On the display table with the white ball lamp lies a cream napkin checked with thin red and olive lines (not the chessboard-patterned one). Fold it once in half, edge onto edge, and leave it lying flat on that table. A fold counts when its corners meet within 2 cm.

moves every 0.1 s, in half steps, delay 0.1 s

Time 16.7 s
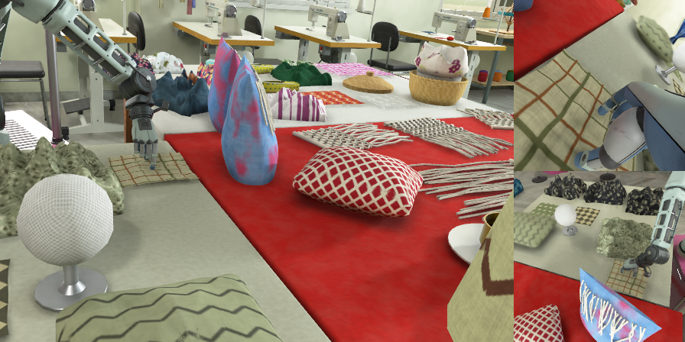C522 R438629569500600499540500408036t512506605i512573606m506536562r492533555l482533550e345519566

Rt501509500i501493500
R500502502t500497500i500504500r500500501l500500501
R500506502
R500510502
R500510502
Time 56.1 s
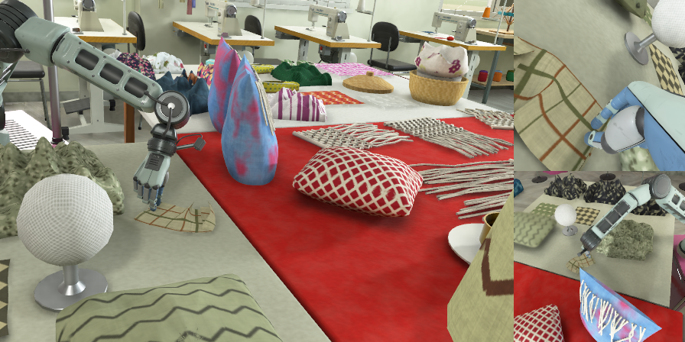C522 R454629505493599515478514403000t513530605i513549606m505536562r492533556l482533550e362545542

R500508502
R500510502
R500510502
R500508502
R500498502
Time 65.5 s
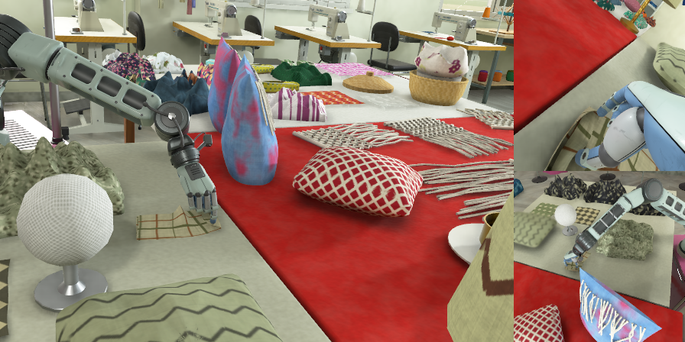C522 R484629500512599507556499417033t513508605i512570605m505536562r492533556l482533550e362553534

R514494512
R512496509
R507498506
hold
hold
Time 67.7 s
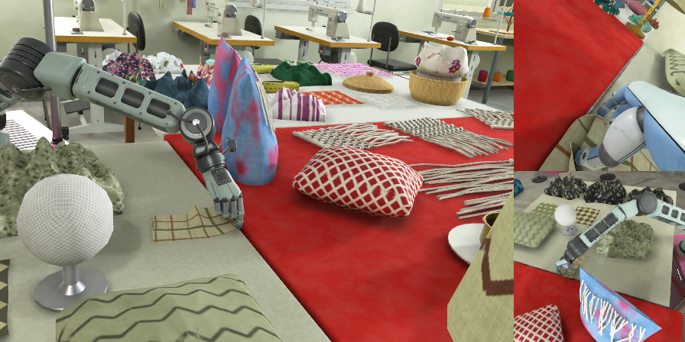C522 R498631499512599507556499417033t513508605i512570605m505536562r492533556l482533550e374565537

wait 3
R498490501
R496482501
R494472499e491494496
R492466498
R492460498
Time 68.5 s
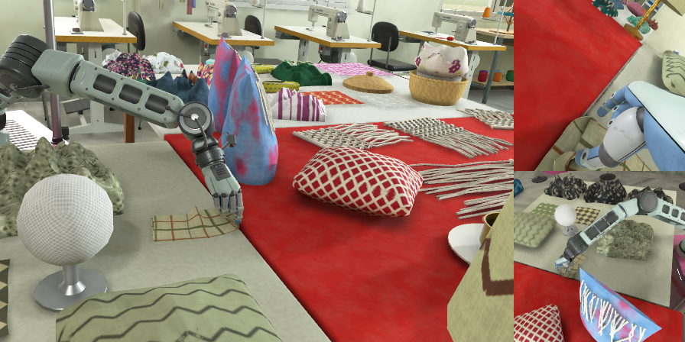C522 R497627498512599507556499417033t513508605i512570605m505536562r492533556l482533550e373564537

R492458500
R492472498498492500500
R492486498494482500500
R492492498491472502500
R492490500491466502500
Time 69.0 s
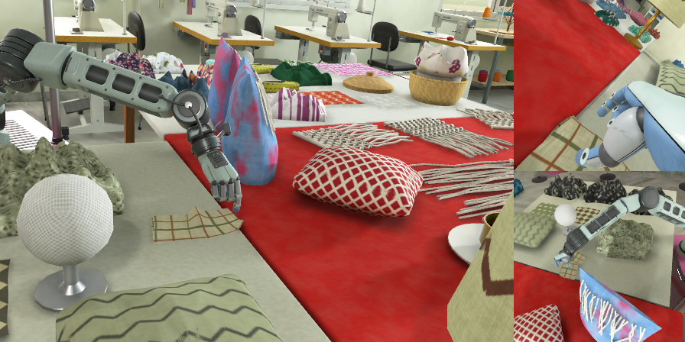C522 R495620498511599505563497422033t513508605i512570605m505536562r492533556l482533550e370560536

R492492498491464502500
R492492500489464501500e476510471
R490494499489464503500e474514471
R490494499489464503500e478516472
R492494500489464501500
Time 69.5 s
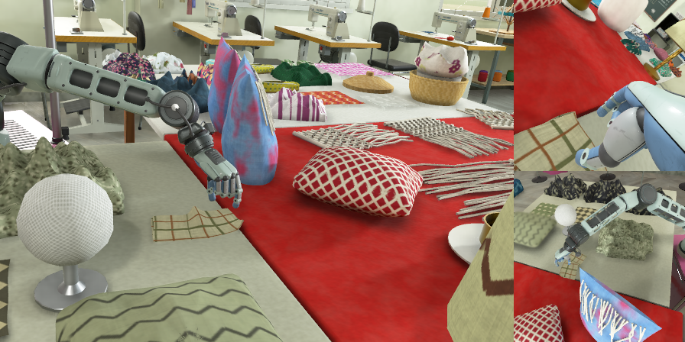C522 R493619497508600499585493448033t513508605i512570605m505536562r492533556l482533550e364562529

R492494500489464501500
R492496500491464502500
R490498499491466504500
R490498499489464503500
R492500500489464501500
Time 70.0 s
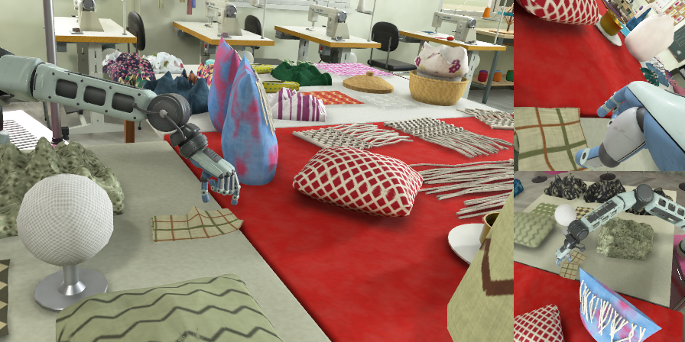C522 R491618496507599491597491479033t513508605i512570605m505536562r492533556l482533550e359566523

R490500498491464502500
R490500498491464502500e492540475
R490500499489466501500e493538478
R492504500489464503500
R490504499489464503500
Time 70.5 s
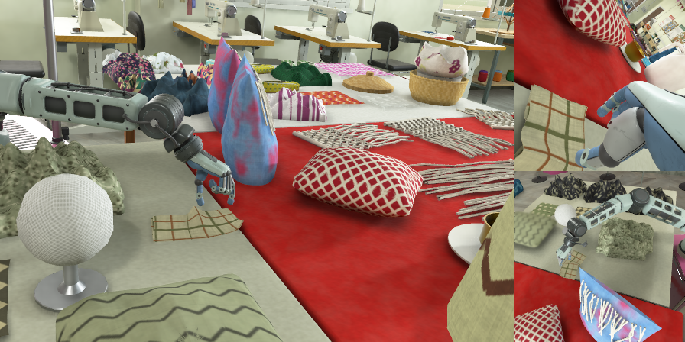C522 R489619495510598485599492514033t513508605i512570605m505536562r492533556l482533550e356575516

R490504499489464501500
R490502499489464501500
R492504500489466503500
R494504500491472502500
R496500501495480503500
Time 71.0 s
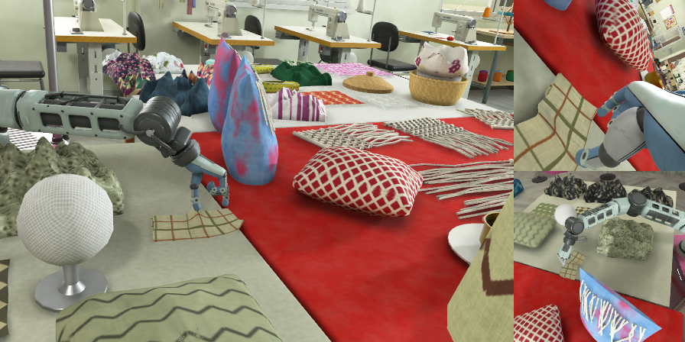C522 R486621494513597479589498545033t513508605i512570605m505536562r492533556l482533550e356583514

R496500501498490501500
hold
hold
hold
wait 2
Re504484507
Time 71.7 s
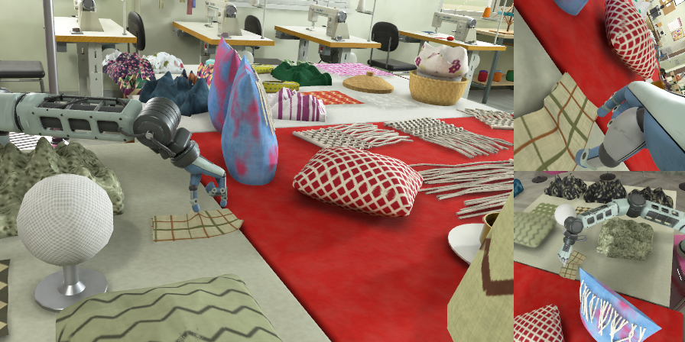C522 R486621494514596478586499551033t513508605i512570605m505536562r492533556l482533550e357584513

Re504462516
Re506442526
Re509444529
Re510456527
Re516444535
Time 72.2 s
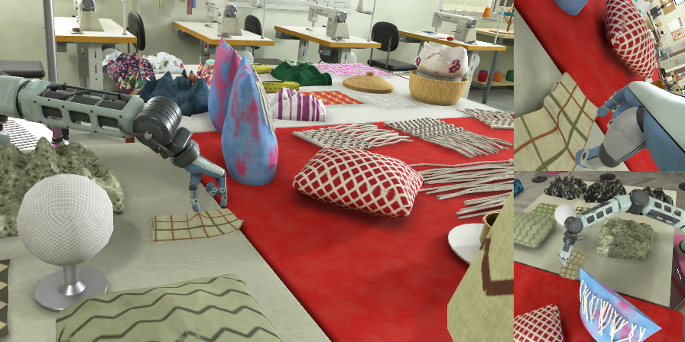C522 R486622494514597478586499551033t513508605i512570605m505536562r492533556l482533550e357576517

Re516452535
Re517464531
Re517468531
hold
R500494502e509486515
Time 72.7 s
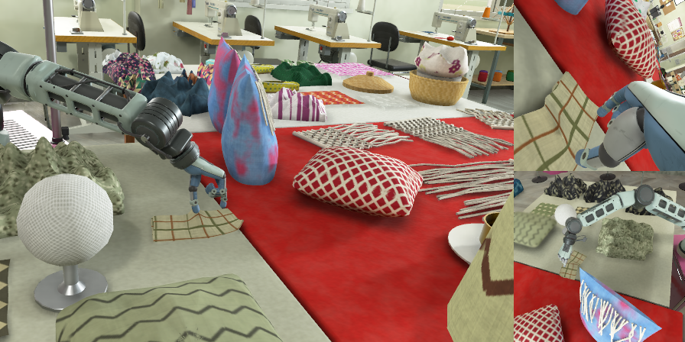C522 R486621494514596478586499551033t513508605i512570605m505536562r492533556l482533550e360565525

hold
hold
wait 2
Rt500496500i500507499m500501504r500500501
Rt500482499i502520496m499509519r499501512l500499503
Rt499470492i504528492m498539534r498521535l499506524
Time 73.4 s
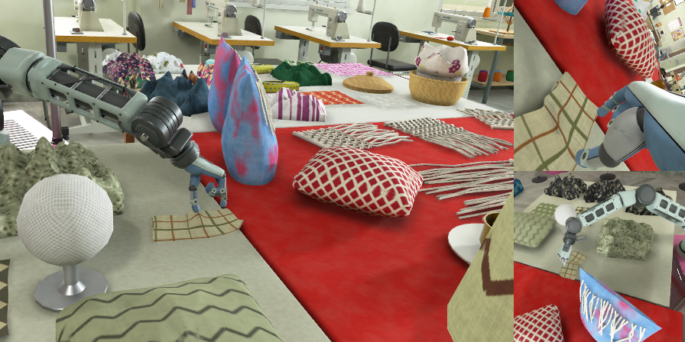C522 R486621494514596478586499551034t513508605i512571605m505537563r492533556l482533550e361563527

Rt499468486i505533486m498566526r496553540l495535538
Rt499477485m499566509r498576519l491566521
Rr500561499l492564501
Rt501494495l497540485
R500496502i500501499r501510494l500517486
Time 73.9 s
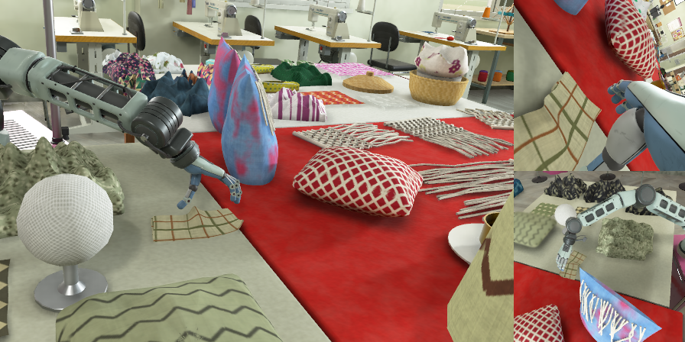C522 R486621494514596478586499551081t511471591i517609591m503606593r489601594l474588584e361563527

R499498504t501502502i500494504m500496503r500496504l502497504
R495502511507502504500t500509508i500486510m500489509r500489509l502493507
R489508520515504508500t500511509m500489509r500488509
R482514529522506512500t500510507i500488508m500489508r500488508l501489508
R479516532525508515500t500507504i500488507m500488508r500487506l501490507
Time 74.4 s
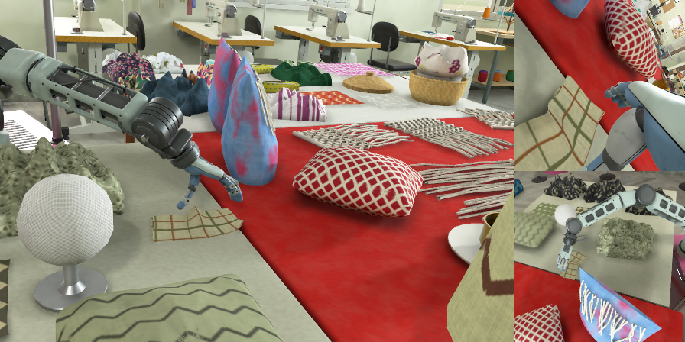C522 R485622496511598483587499550081t512476596i517599598m503602598r490601596l476595580e361563527

R482516530523506514500t500505502i500489505m500488505r500488505l500495504
R485512525518504511500t500505503i500494503m500494503r500495502l500497502
R492506515t500506503i500497501m500494500r500497501l500498501
R497500505t500507503m500497500
Rt500507502r500498500
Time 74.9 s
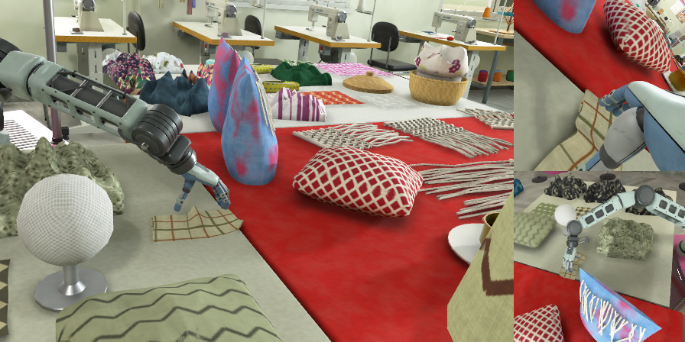C522 R480626503501600500589500545081t512485601i517587605m503589605r490588602l476586587e361564526

Rt500505502
Rl500501500
R498502500502502499500l500499501
R499506498503502497500l500500501
R499510496
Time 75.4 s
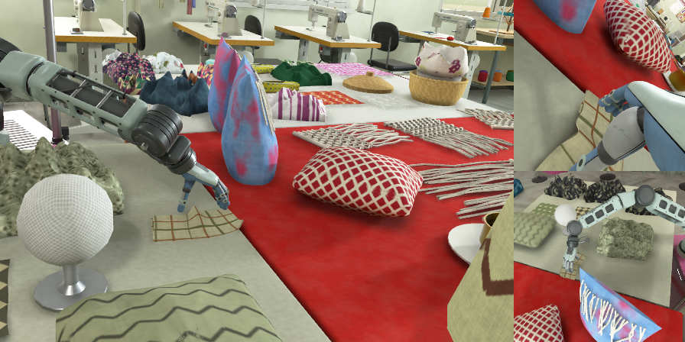C522 R480627503501600500589499545081t512492604i517586605m503586605r490586602l476586587e361564526

R498510500500500498500
R498510501
R500508502
R500508500
R500508500
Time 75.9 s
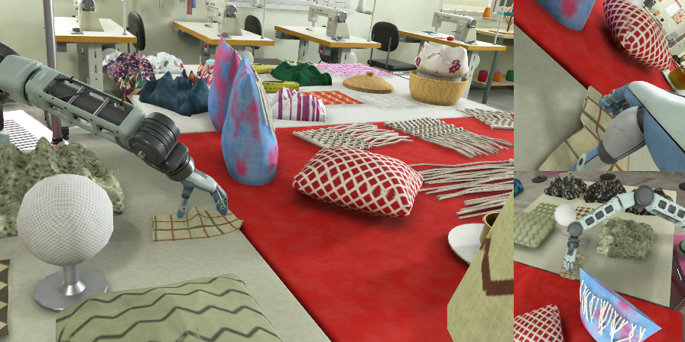C522 R480630503502600501590497544081t512493604i517586605m503586605r490586602l477584588e360566524

R498508501
R500508502
R500508502
R500498502
hold
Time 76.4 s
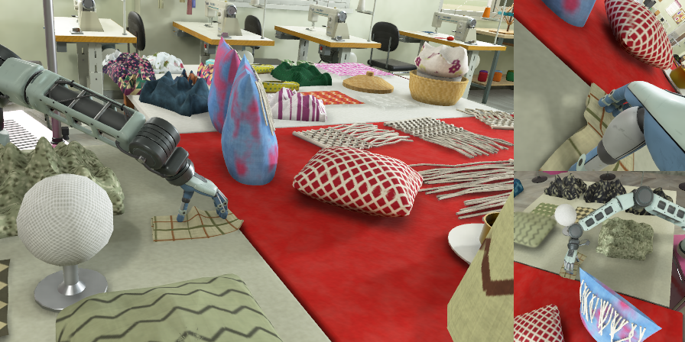C522 R480632503502600501590497544081t513492604i517586605m503586605r490586602l477584588e361567524

hold
hold
Rt500501500
hold
hold
R500500502
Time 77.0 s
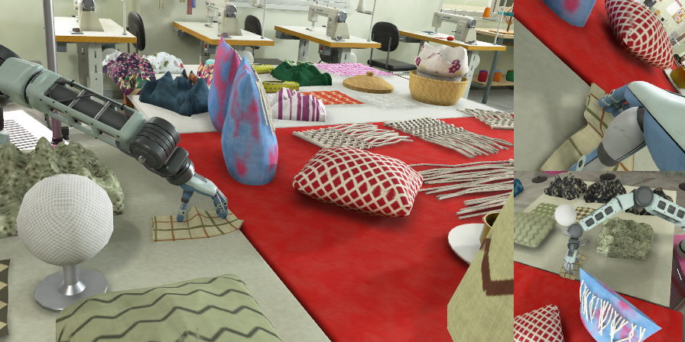C522 R480632503502600501590497544081t513492604i517586605m503586605r490586602l477584588e361567524

R500504502
R500508502t500502501
R500508502
R498510500
R498510500t501503501
R498510501500500500500t501503501
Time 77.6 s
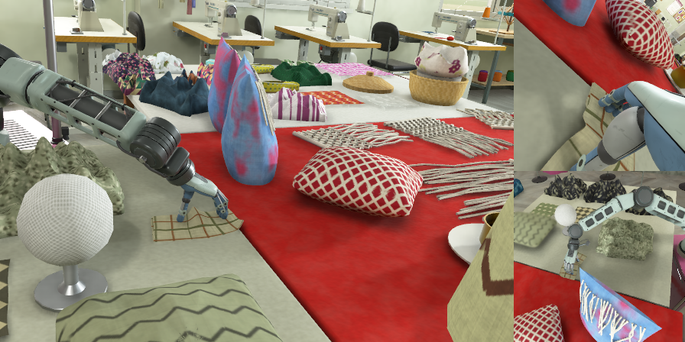C522 R480632503502600501590498544081t512492604i517586605m503586605r490586602l477584588e361567524

hold
Rt501503501m500499501
Ri500499500
Rt501503501
Rt501502501i500501500m500501501r500502500l500503498
R496510499t501493497i500510496m500511497r500511496l500509494
R490510498t501483491i500518490m500522489r500516492l499517487
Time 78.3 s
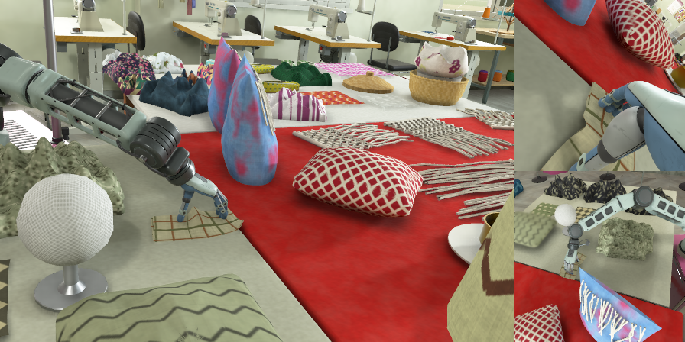C522 R480632503502600500590498544081t512492604i517586605m503586605r490586602l477584588e361566524

R485510494t498474482i500520487m501526483r500522486l497519483
R480508491t499476477i500516489m500516487
R478502490t500487484i501512490r500509493
R476502490t501497496i501507493m500500499r500503497l499504495
R472506489t501500501i501506494
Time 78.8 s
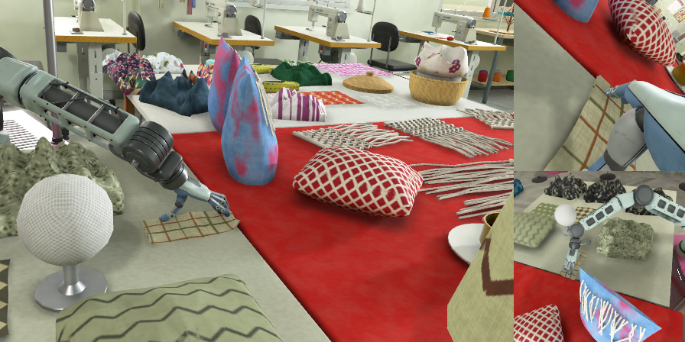C522 R476634501502600501590498544081t512469588i517606595m503612590r490610588l475602573e358566522

R472508489i500505495m500499501
R473508491i500504495
R476510490i500503495
R479512493i500502495
R481512493
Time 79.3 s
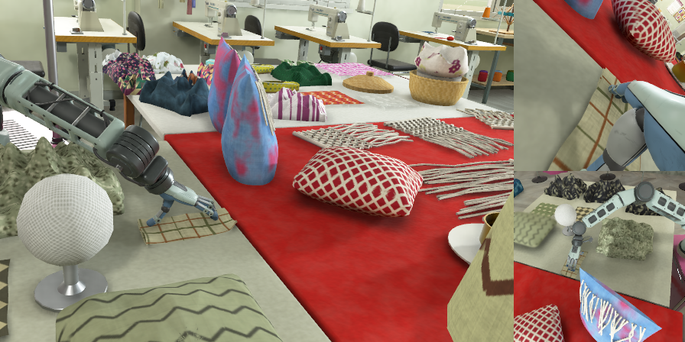C522 R470636498502600501590498544081t513468588i518612590m503611591r490611587l474604571e352564520

R485510494i500498500
R489510495
hold
Rt500501501m500497502
hold
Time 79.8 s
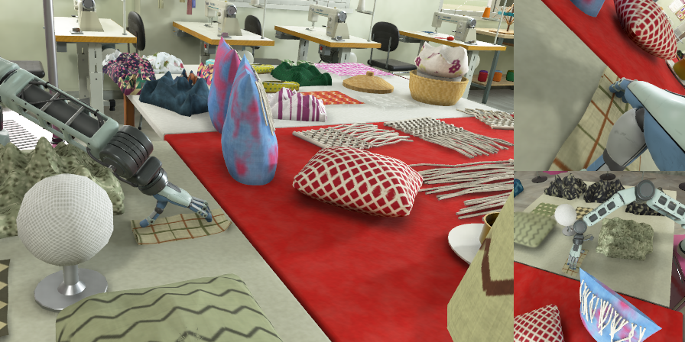C522 R467636496501600500590499544081t513468588i518610589m503613589r490611587l474605571e350563519

Rm500496503
hold
R494508499
R490510498t500501502m500495503
R487510495
R483510494m500495503
R483510494m500495503
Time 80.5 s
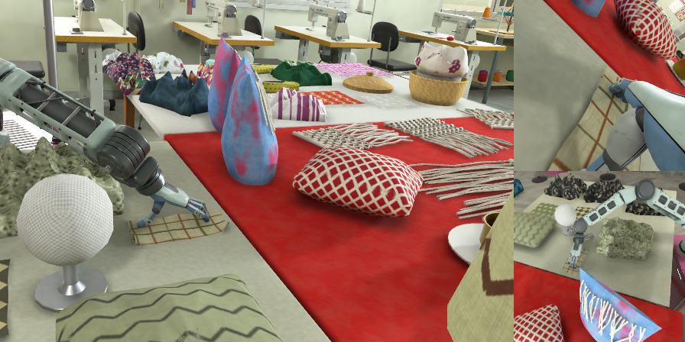C522 R465636495501600500590499544081t513468589i518610589m503612590r490611587l474605571e349563519

R485510494m500494503
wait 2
Rm500495503
hold
R500498502500500500500
R498494501
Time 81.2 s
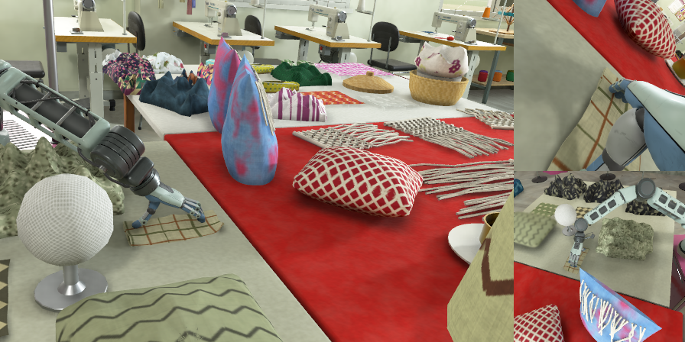C522 R463636494501600500590499544081t513469589i518610589m503611591r490611587l474605571e347562518

R498492501503500497500
R498482500501500496500t500500499
R502470499497500497500m500502500
R517462492491500496500m500504498
R534462480487500493500
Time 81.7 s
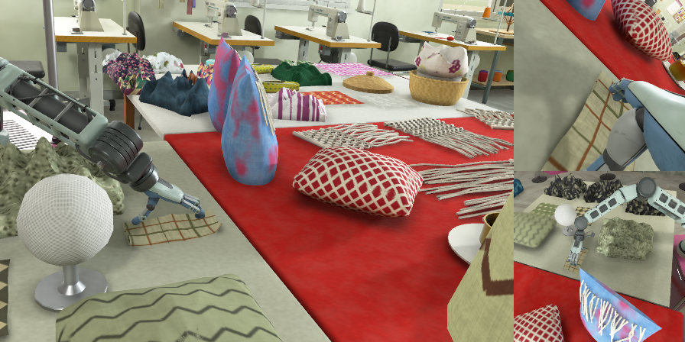C522 R463633494503600500590498544081t513469589i518610589m503606593r490611587l474605571e346561519

R548472473487500493500
R554486468487500493500m500501499
R548498473487500495500
R536500480489502495500
R521500489
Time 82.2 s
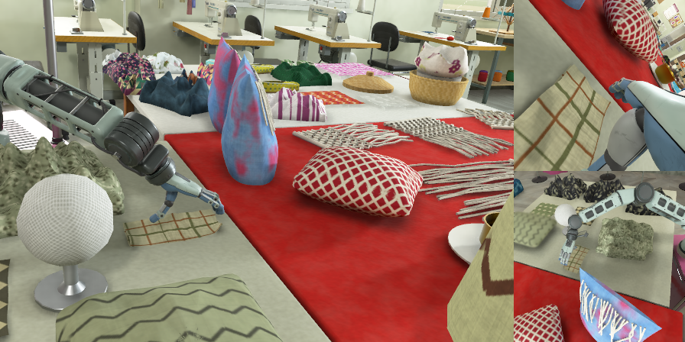C522 R475627486508599489589497545081t513469589i518610589m503610591r490611587l474605571e355565521

hold
hold
hold
hold
hold
R494498499500498502500
